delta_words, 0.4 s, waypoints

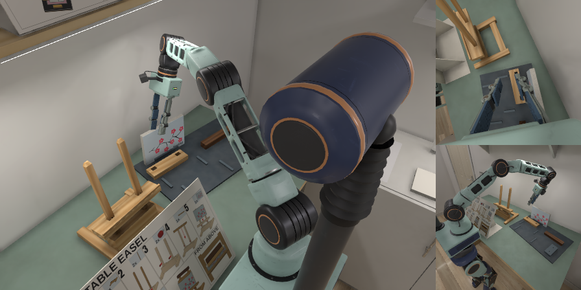R -182 773 979, -19 93 -33, -73 8 67, 36. Base. Camera 1003, 2 66 75, 100 -4 0

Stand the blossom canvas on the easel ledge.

R down 12 away 85 tipaway 17 cw 1 tipright 8 B500500500
